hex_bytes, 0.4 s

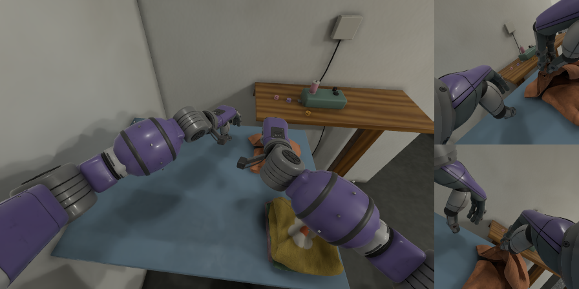R 153 428 423, 10 82 56, 15 -57 81, 0, tips 15 38 125, 21 51 126, 3 50 127, -13 47 122. L 55 456 478, 31 92 25, -46 37 -80, 43, tips 15 -18 124, 21 -76 126, 4 -76 125, -13 -76 122. Base. Head 8 48. Camera 544, 0 74 67, 100 0 0

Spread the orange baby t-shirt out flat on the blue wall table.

800800800800800800FFF8008008008008008008008008008008008008C07A392E87F82BA1D8C5800800800800800800800800800800800800800800800800800
